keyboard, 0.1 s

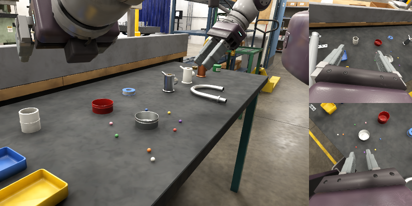R 144 114 658, -59 78 -20, -36 -4 93, 34. L -148 57 380, -51 45 73, 82 1 57, 94. Camera 305, 2 35 94, 100 -5 0

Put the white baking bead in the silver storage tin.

R> a8 f8 s14 q2
